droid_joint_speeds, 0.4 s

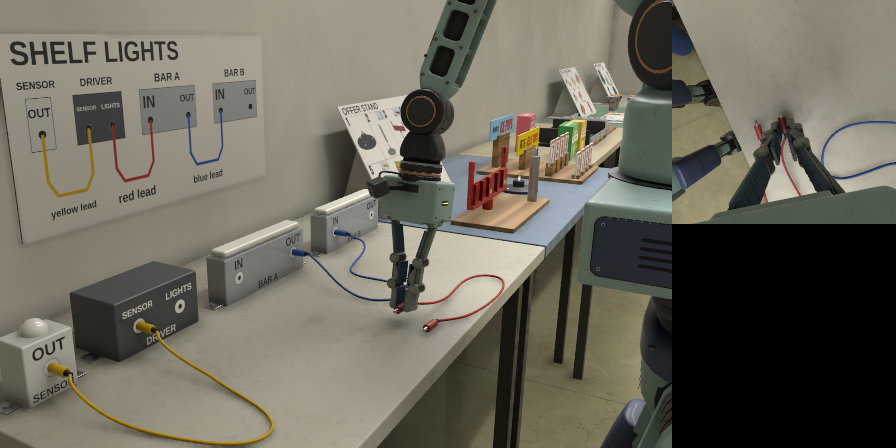R joints 42 48 24 124 -31 15 -78, 390 -84 821, 2 17 -98, 99 -13 0, 11. Torso joints 429. Base. Camera -6 778 1200, 50 -83 -27, -86 -52 0

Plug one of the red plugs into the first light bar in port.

[-0.51, -0.17, -0.18, -0.27, 0.69, 0.03, 1.08, 1.00, 0.000, 0.000, 0.000, 0.000]
